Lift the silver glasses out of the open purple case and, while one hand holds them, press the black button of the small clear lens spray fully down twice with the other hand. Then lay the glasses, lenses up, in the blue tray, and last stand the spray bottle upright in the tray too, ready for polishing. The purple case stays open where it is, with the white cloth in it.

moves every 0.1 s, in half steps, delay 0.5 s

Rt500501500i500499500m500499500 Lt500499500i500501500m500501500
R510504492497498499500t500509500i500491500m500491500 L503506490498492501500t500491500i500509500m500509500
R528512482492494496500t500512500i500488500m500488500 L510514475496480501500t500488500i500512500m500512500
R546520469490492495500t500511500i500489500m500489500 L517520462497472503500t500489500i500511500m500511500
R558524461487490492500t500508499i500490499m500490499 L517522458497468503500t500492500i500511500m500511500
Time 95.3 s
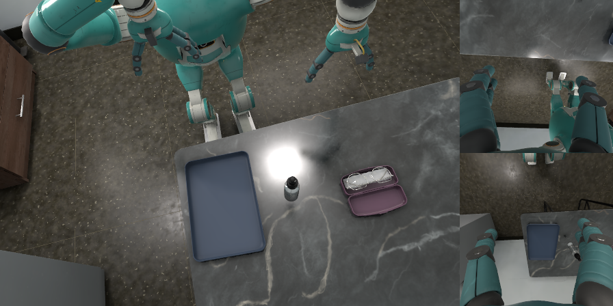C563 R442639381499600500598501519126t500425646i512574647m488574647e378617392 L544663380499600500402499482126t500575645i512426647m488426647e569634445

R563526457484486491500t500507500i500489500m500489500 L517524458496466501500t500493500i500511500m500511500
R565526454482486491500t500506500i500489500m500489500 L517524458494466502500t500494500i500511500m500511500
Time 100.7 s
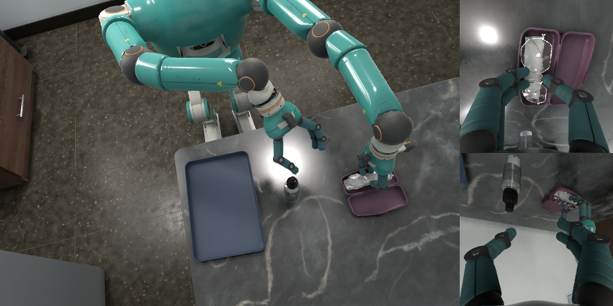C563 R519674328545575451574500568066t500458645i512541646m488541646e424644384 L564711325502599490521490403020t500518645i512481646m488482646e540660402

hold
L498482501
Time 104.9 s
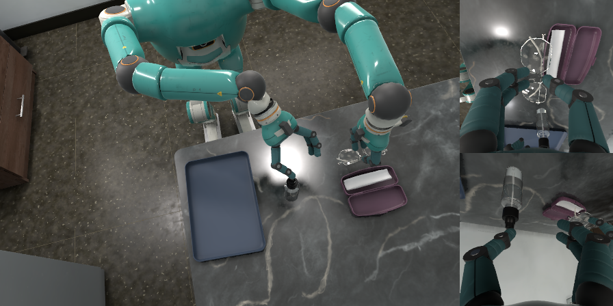C563 R517684329546573449573501568066t500458645i512541646m488541646e419648381 L557694337500600500520500402020t500518645i512481646m488482646e546647410

R496480495t500500501
R490478489e496488501
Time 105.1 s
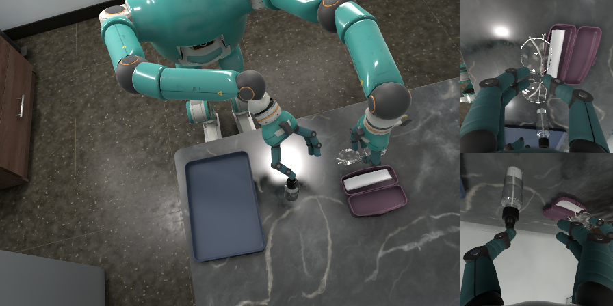C563 R517684329546573449573502568066t500458645i512541646m488541646e420648381 L557694337500600500520500402020t500518645i512481646m488482646e546647410

R476484474e486490496
R464498464t500500499
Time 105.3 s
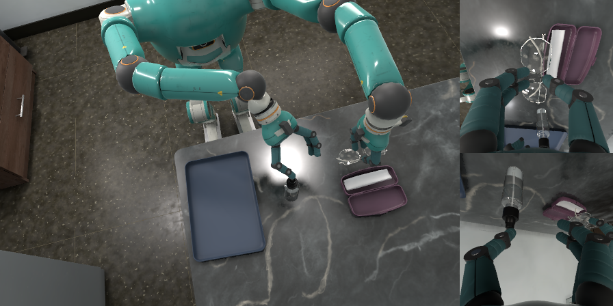C563 R517684329546573449573502568066t500458645i512541646m488541646e420648381 L557694337500600500520500402020t500518645i512481646m488482646e546647410

R464516464
R474526473
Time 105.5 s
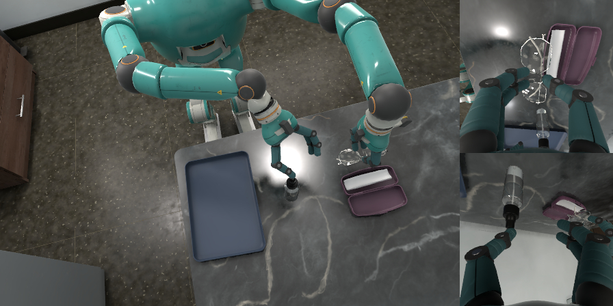C563 R517682328546574451573501568066t500458646i512541646m488541646e420647381 L557694336500600500520500402020t500518645i512481646m488482646e546647410

R487546488
R496562495t500504500i500496500m500496500
